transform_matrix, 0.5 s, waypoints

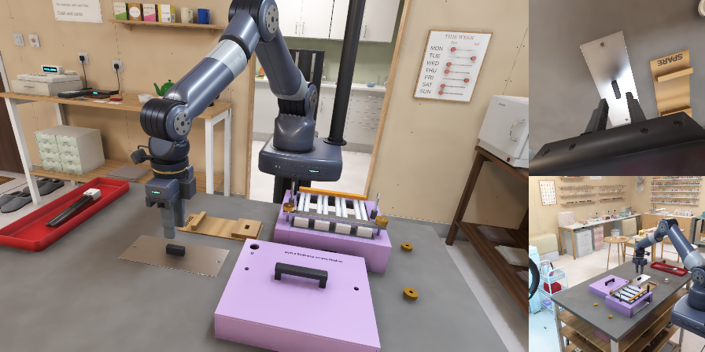R 611 -182 941, 0 0 -100, -100 -1 0, 34. Base. Camera 1094 84 1290, -91 -16 -39, -20 98 6
matrix: 0.005 -1.000 -0.004 0.611 -1.000 -0.005 0.003 -0.182 -0.003 0.004 -1.000 0.941; gripper: 0.034
base: 0.000 0.000 0.000

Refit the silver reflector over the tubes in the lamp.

matrix: 0.005 -1.000 -0.002 0.610 -1.000 -0.005 0.002 -0.181 -0.002 0.002 -1.000 0.889
